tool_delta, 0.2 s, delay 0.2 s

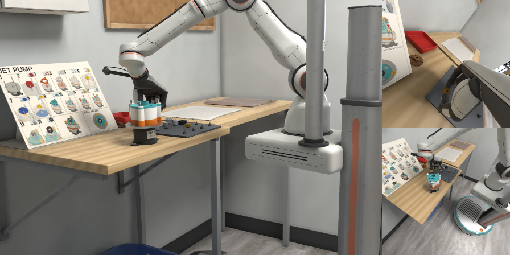R -175 287 1734, 0 100 3, 35 -3 94, 8, tips 25 46 154, 25 86 156, 9 64 89, -14 61 80, -31 59 72. Base. Camera 1174, 0 18 98, 100 2 0

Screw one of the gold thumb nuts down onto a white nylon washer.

R504422436500499508492t501506498i501493497m500500500r500500500l501500500 B500500500
